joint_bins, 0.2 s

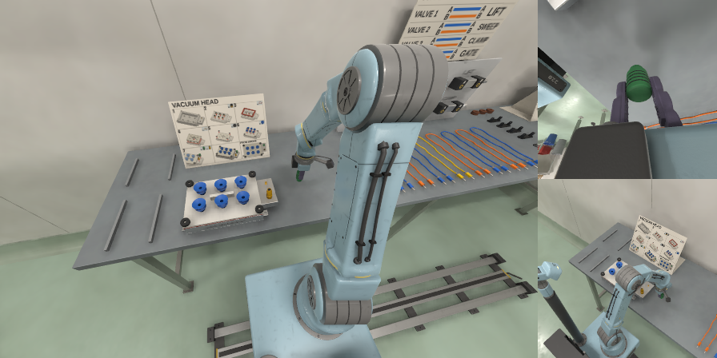R joints 12 19 5 122 -14 45 -94, 457 -56 103, 1 0 -100, 98 -22 1, 28. Torso joints 500. Base. Camera 16 168 625, 65 -14 -75, -21 -98 0

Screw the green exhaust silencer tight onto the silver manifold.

123 126 140 123 122 136 107 65 128 128 128 128
